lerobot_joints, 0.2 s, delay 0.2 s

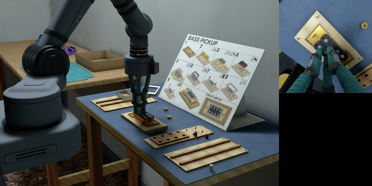R joints -62 53 28 115 -11 43 91, 462 196 47, 0 0 -100, 100 -4 0, 15. Torso joints 732. Base. Camera -104 -839 493, 46 83 -31, 88 -48 -1
{"j1.pos": -62.3, "j2.pos": 52.6, "j3.pos": 27.8, "j4.pos": 115.1, "j5.pos": -10.9, "j6.pos": 42.9, "j7.pos": 90.8, "grip.pos": 12, "t1.pos": 732.3, "forward.pos": 0.0, "left.pos": 0.0, "turn_left.pos": 0.0}

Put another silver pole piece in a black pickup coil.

{"j1.pos": -61.7, "j2.pos": 52.2, "j3.pos": 25.8, "j4.pos": 115.0, "j5.pos": -11.6, "j6.pos": 45.5, "j7.pos": 89.9, "grip.pos": 13, "t1.pos": 732.2, "forward.pos": 0.0, "left.pos": 0.1, "turn_left.pos": 0.0}
